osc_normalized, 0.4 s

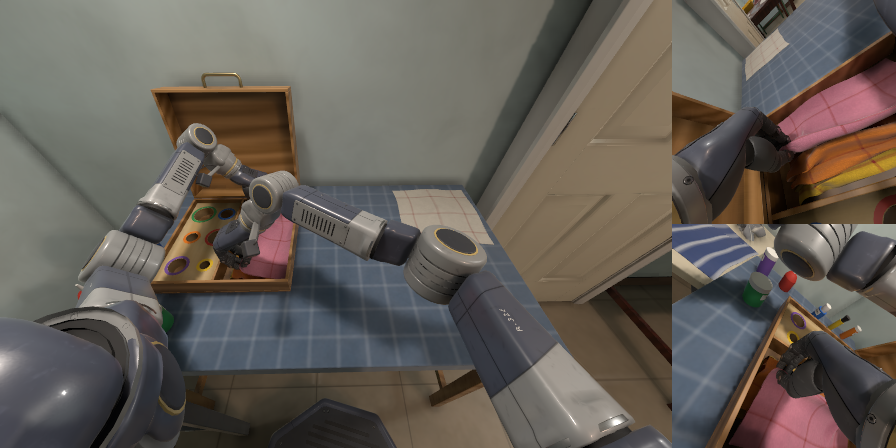R 373 318 59, 0 0 -100, -23 97 0, 0, tips 15 45 121, 20 59 124, 4 58 124, -13 56 122, -28 57 109. L 568 357 55, 0 0 -100, -34 94 0, 0, tips 15 -39 125, 22 -52 126, 4 -49 125, -12 -47 122, -28 -49 109. Base. Head 14 46. Camera 112 23 533, 67 17 -72, 25 -97 0

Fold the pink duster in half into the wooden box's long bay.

[-0.015, 0.052, -0.027, 0.000, 0.000, 0.000, 1.00, 0.000, 0.000, 0.000, 0.000, 0.000, 0.000, 0.000, 0.000, 0.000, 0.000, 0.000, 0.000, 0.000, 0.000, 0.000, -0.016, 0.046, -0.029, 0.000, 0.000, 0.000, 1.00, 0.000, 0.000, 0.000, 0.000, 0.000, 0.000, 0.000, 0.000, 0.000, 0.000, 0.000, 0.000, 0.000, 0.000, 0.000, 0.000, 0.000, 0.000, 0.000, 0.000]
